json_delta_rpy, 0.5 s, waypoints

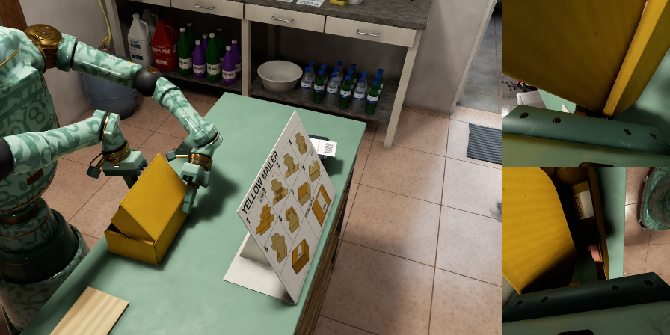R 474 50 108, 27 3 -96, -96 -9 -27, 0. L 597 92 54, 7 -76 -64, -6 64 -77, 0. Base. Camera 1102 -639 950, -30 70 -65, 92 40 1

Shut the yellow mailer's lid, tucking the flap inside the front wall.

{"right": {"position": {"x": 13.5, "y": 1.0, "z": 1.3}, "rotation": {"roll": 0.3, "pitch": -4.8, "yaw": -0.1}}, "left": {"position": {"x": -0.2, "y": -0.1, "z": -0.4}, "rotation": {"roll": 0.0, "pitch": 0.0, "yaw": -0.5}}, "base": {"forward": 0.0, "left": -0.6, "turn_left": 0.0}}
